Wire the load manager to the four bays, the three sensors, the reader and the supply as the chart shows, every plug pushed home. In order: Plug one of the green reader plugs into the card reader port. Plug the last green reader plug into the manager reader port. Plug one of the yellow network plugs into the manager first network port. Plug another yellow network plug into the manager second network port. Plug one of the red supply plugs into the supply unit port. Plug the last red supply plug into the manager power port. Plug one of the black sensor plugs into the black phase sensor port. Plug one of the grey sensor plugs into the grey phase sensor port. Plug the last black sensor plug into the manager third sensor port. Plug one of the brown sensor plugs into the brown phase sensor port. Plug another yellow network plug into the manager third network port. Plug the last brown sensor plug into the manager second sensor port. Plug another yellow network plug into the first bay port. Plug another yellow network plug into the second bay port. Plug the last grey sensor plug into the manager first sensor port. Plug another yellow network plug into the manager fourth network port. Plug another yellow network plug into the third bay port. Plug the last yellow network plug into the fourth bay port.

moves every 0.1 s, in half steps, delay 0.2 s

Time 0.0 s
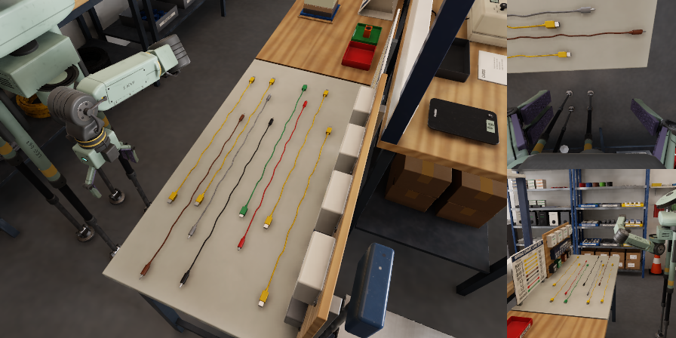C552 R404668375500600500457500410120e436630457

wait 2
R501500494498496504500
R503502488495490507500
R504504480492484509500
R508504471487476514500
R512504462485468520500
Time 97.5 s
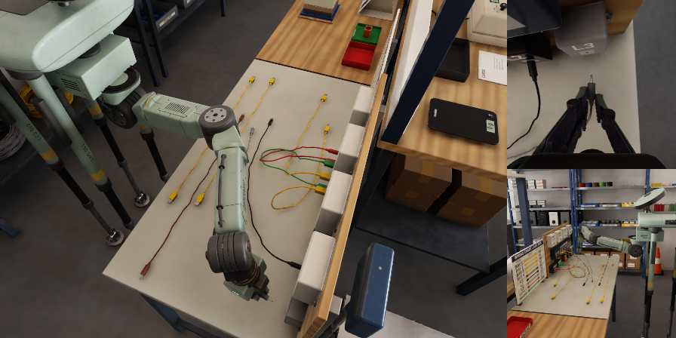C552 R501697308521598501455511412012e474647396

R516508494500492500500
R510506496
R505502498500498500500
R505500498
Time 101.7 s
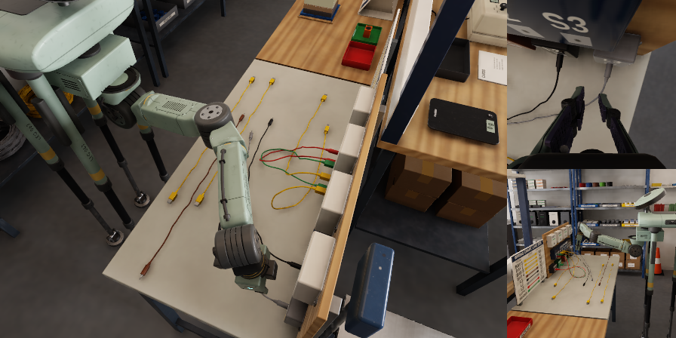C552 R502686316521597507485511402024e475640400

R507474596501480503500e528480583
R507474596501480503500e522482586
R509474597502480501500e516482585
R509472602502480501500e513484588
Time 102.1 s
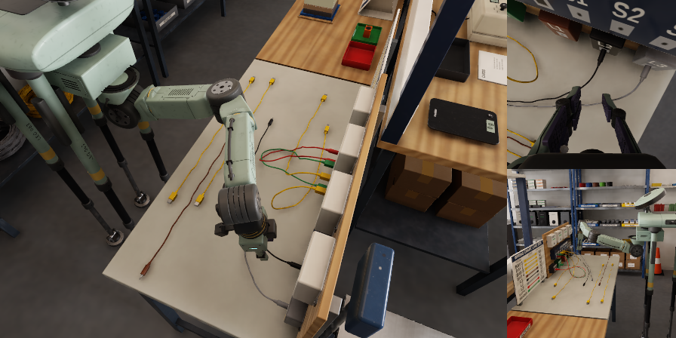C552 R503681336519598510500510401044e481636419

R508472603501478503500e507484590
R508472603499478502500e502484592
R509474606502478501500e498486592
R508480608502478501500e494490591
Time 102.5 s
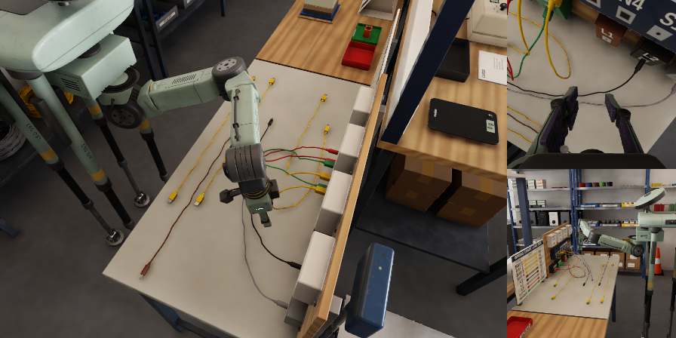C552 R505675358518598513515510402046e483632438

R510490611501478503500e488492595
R511502613501478503500
R509512612501476503500
R508518614502476501500
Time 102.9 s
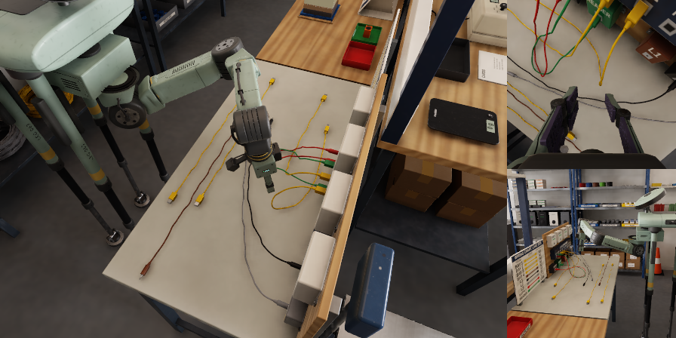C552 R507672381515598515531510405046e480631459

R509520612500478500500e471512594
R510518609500478500500e457490590
R510520611501476503500e448480587
R510520611501476503500e448492580
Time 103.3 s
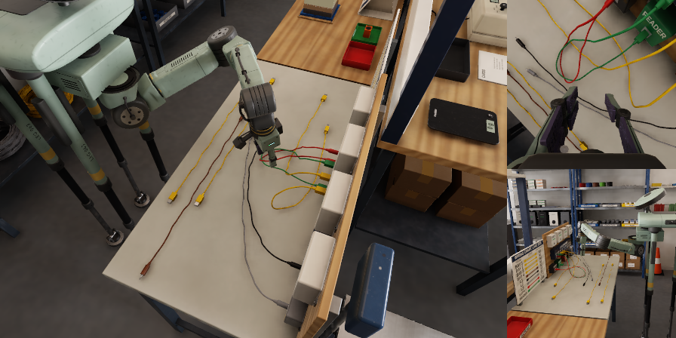C552 R508676406512598517546510412046e474633480

R508520610500478500500e450508577
R508520610500478500500e450512572
R508520610502478501500
R508520608502478501500
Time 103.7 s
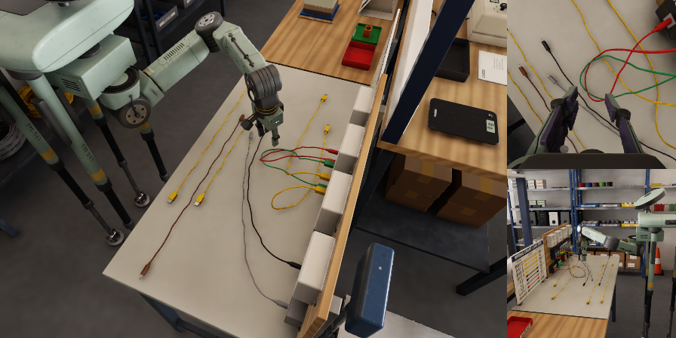C552 R510681430509598519561510421046e462633497

R508520608502478501500
R509520612500478500500e445516553
R507524605500476500500e448514545
R505536596502470501500e458518537
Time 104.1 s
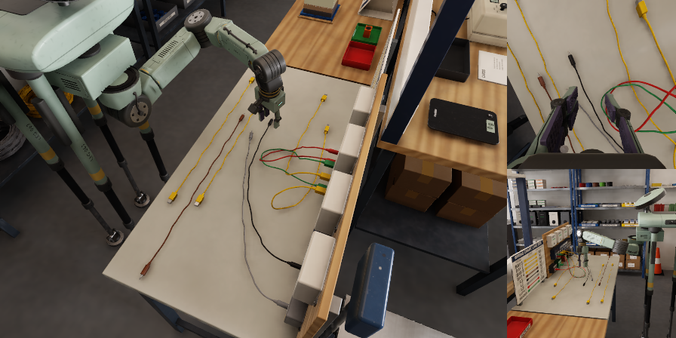C552 R512685453505598520573510432046e451637509

R505546574502468501500
R504550547501468498500
R501546522501474498500
R501534509502482501500
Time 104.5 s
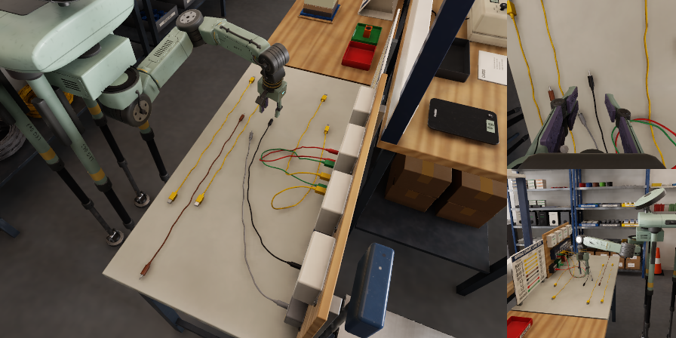C552 R513694469500598521586510450046e445642516

R501522503502488501500
R499514502500492500500
R500510500
R500506500500498500500
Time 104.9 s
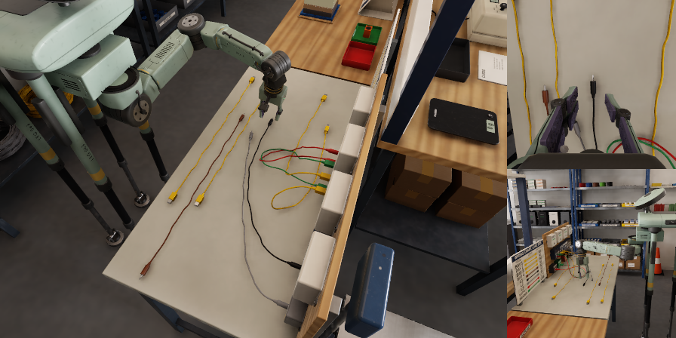C552 R513700471498598521591511460046e445645516

hold
hold
hold
hold
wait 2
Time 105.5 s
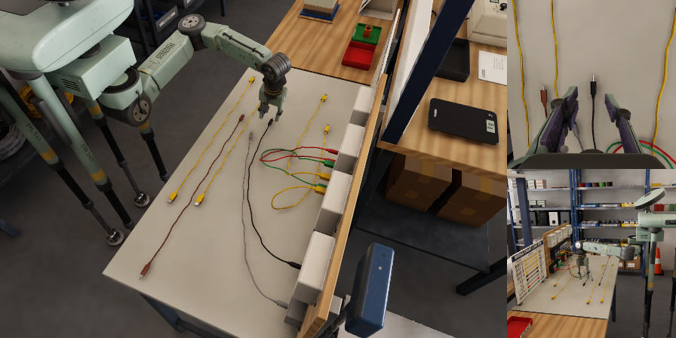C552 R513701471498598521591511461046e445645516

R500520500501498498475
R500540500e501512503
R500544500
R500534500
R498522499
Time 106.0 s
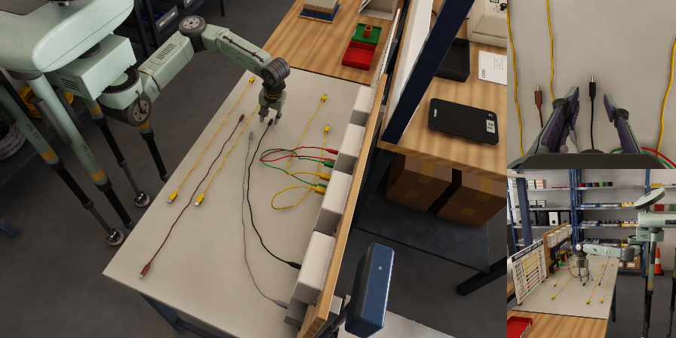C552 R513707471498598522592510462035e446647516

R500514500
R500510500
R500508500
hold
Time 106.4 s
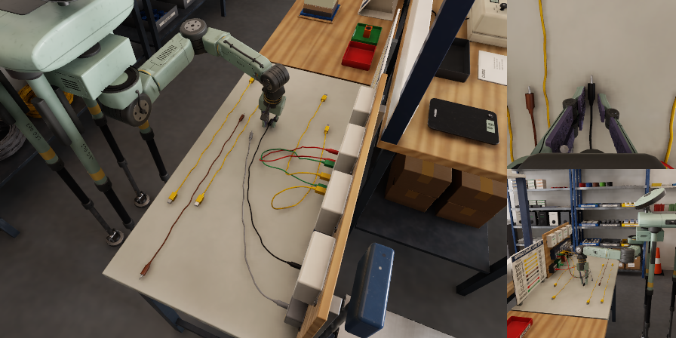C552 R513711471498598522592510462021e446650517

hold
R500504500499500502479
hold
hold
hold
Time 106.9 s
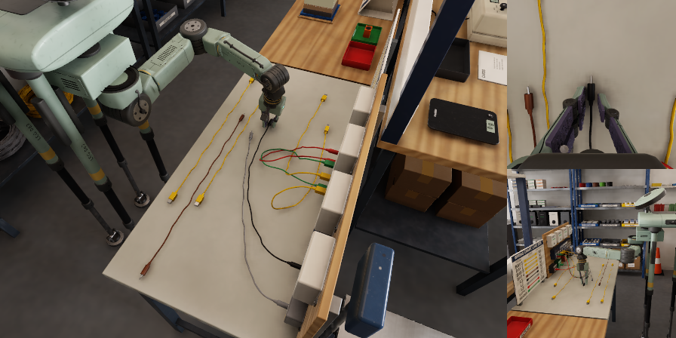C552 R513711471498598521592510462017e446650517

hold
hold
hold
hold
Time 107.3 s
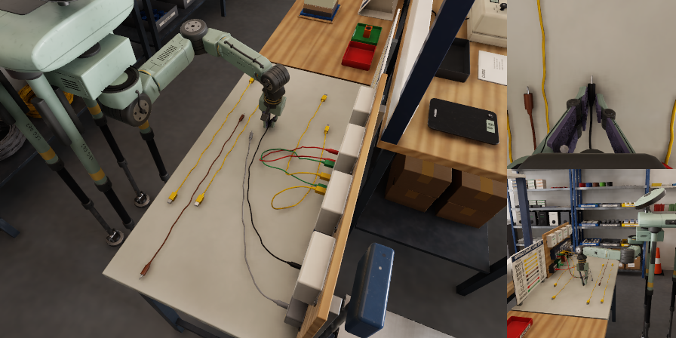C552 R513711471498598521592510462012e446650517

R498478499500508500500
R500450500500518500500
R500418500501526498500e488458497
R500402496500532500500e487448495
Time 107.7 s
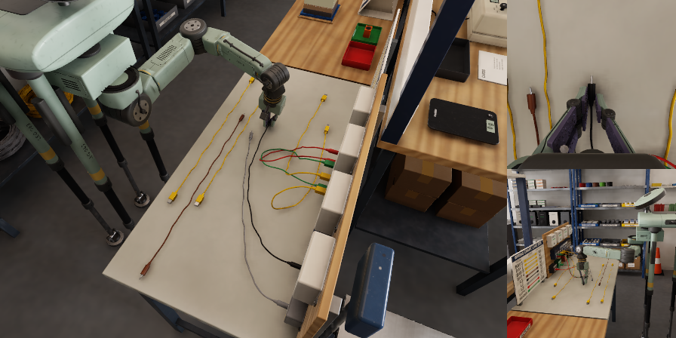C552 R513706471499598521589510456012e445648517

R497402472500536500500e499452487
R494416447500536500500e514462478
R492444421502532501500e531470468
R490468400501526503500e545478460
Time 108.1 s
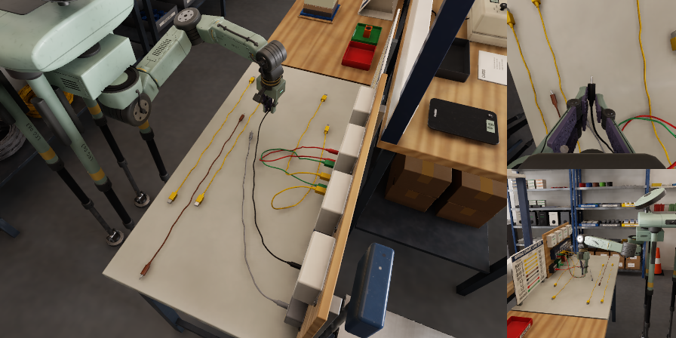C552 R512686465506598521575510435012e444638514

R489484389499522502500e554486454
R489490389500522500500e554486449
R488490386498522499500e556486441
R489488389498522499500e552486439
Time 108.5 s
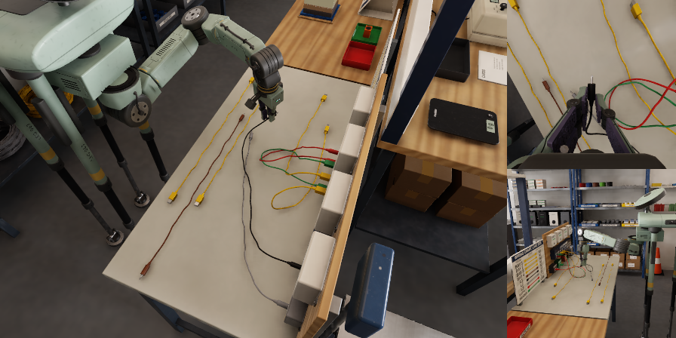C552 R510681442509597520562511422012e455634504

R488488386498522499500e552486433
R489490389500522500500e550486428
R488490386500522500500e549488421
R489488389498520499500e543490420
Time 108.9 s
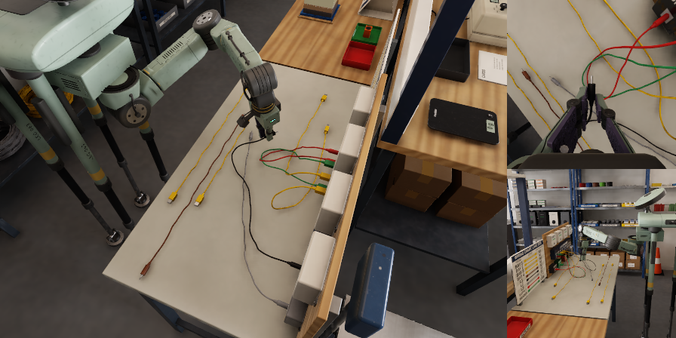C552 R507678418512597519548511413012e467630490

R489488389498522499500e538488416
R487488388498522499500e535490413
R487488388498522499500e532494409
R489488389500522500500e527496407
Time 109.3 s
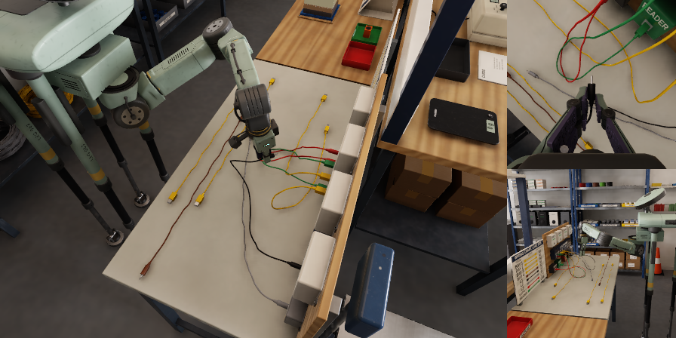C552 R505676394515598517534511407012e475628471

R489490389500522500500e520496402
R489490389498522499500e513496403
R488488386498522499500e507496401
R488488386498522499500
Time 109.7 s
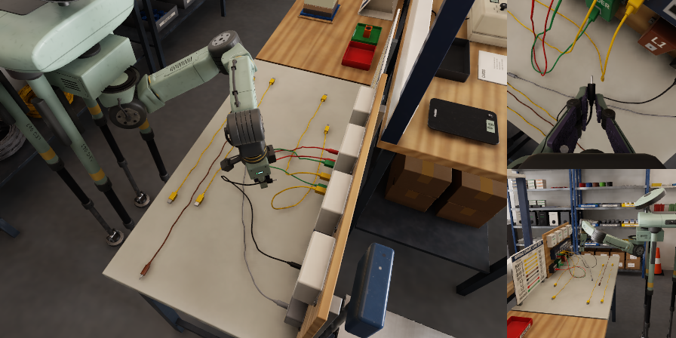C552 R502673370517598514518511402012e480627450

R488490391498522499500
R488490391498522499500
R489488389498522499500e482502399
R492490390499524497500e475500400
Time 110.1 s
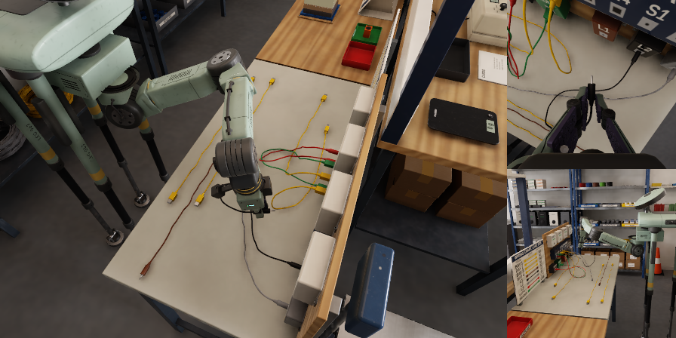C552 R500671346518598511502511401012e480628427

R506494394499528497500e471508405
R521504405498532499500e473518415
R535512428498532499500e479520437
R542514453497530497500
